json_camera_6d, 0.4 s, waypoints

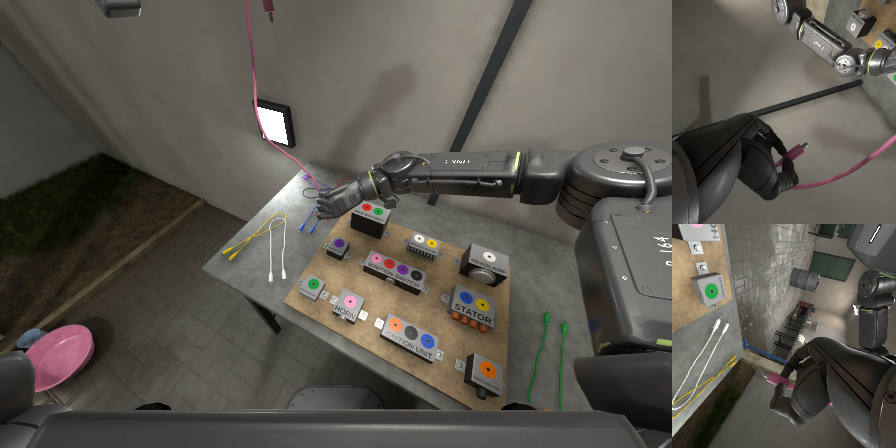R -39 -45 549, -72 -6 69, -55 65 -52, 1, tips 15 29 90, 16 48 92, 5 38 53, -9 35 47, -18 35 43. L -85 -285 268, 0 -36 93, -100 7 3, 2, tips 16 -29 91, 15 -49 91, 5 -38 52, -9 -36 47, -18 -35 42. Base. Head 0 50. Camera 619, 0 -64 -77
{"right": {"position": [-0.039, -0.045, 0.549], "rotation": [0.417, 0.755, 0.506, -0.552, 0.652, -0.520], "gripper": 0.001, "thumb": [0.015, 0.029, 0.090], "index": [0.016, 0.048, 0.092], "middle": [0.005, 0.038, 0.053], "ring": [-0.009, 0.035, 0.047], "little": [-0.018, 0.035, 0.043]}, "left": {"position": [-0.085, -0.285, 0.268], "rotation": [0.074, 0.931, 0.357, -0.997, 0.069, 0.026], "gripper": 0.002, "thumb": [0.016, -0.029, 0.091], "index": [0.015, -0.049, 0.091], "middle": [0.005, -0.038, 0.052], "ring": [-0.009, -0.036, 0.047], "little": [-0.018, -0.035, 0.042]}, "base": [0.000, 0.000, 0.000], "head": [0.001, 0.873]}

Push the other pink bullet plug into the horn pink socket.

{"right": {"position": [-0.040, -0.046, 0.549], "rotation": [0.419, 0.755, 0.504, -0.552, 0.653, -0.519], "gripper": 0.000, "thumb": [0.016, 0.038, 0.086], "index": [0.017, 0.039, 0.086], "middle": [0.005, 0.038, 0.053], "ring": [-0.009, 0.036, 0.047], "little": [-0.018, 0.034, 0.043]}, "left": {"position": [-0.087, -0.285, 0.269], "rotation": [0.074, 0.931, 0.357, -0.997, 0.070, 0.025], "gripper": 0.000, "thumb": [0.016, -0.037, 0.088], "index": [0.016, -0.041, 0.087], "middle": [0.005, -0.038, 0.052], "ring": [-0.009, -0.036, 0.047], "little": [-0.018, -0.035, 0.042]}, "base": [0.009, 0.036, -0.140], "head": [-0.002, 0.874]}
